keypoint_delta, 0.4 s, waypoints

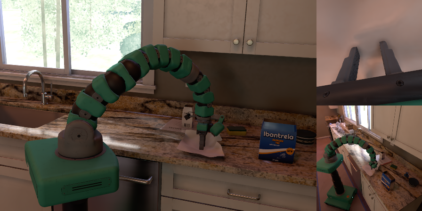R 227 606 1553, 0 100 0, 27 0 96, 36. Camera 619, 1 26 97, 100 -3 0

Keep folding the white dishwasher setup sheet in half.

R506502489486501505515501493
